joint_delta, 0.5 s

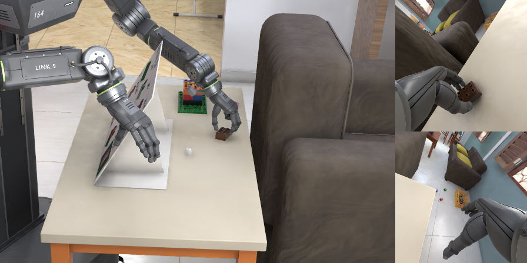R joints 54 58 -67 115 39 -69 59, 520 -227 242, 0 0 -100, 100 0 0, 81, tips 13 -10 103, 18 89 104, 3 90 105, -11 90 102, -24 88 86. L joints -3 41 -17 90 23 -42 28, 458 360 25, -1 0 -100, -99 -10 1, 35, tips 13 -15 105, 20 -63 106, 5 -62 106, -8 -34 56, -18 -33 50. Torso joints 671. Base. Camera 1198 -1279 923, -40 80 -45, 88 47 5

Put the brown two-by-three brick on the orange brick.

L501495498489496509497477t501483497i499511498m500509498r500500497l502500497 B500500500
